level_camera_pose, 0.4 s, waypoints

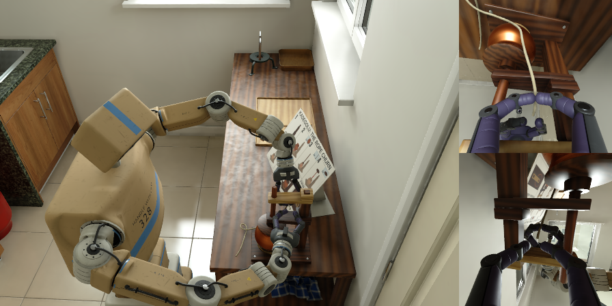R 181 1032 866, 27 9 96, -96 0 27, 16, tips 0 -17 146, 0 16 147. L 186 1060 926, 8 85 -52, 99 0 15, 0, tips 0 8 130, 0 -7 131. Base. Camera 1273, -2 65 76, 100 3 0
R545758467527509596404500527016t500500500i500500500 L546765481508585448599500515000t500500500i500500500 B500500500

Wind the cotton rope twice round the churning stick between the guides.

R545758466527509596404500527015i500501500 Lt500494496i500509495
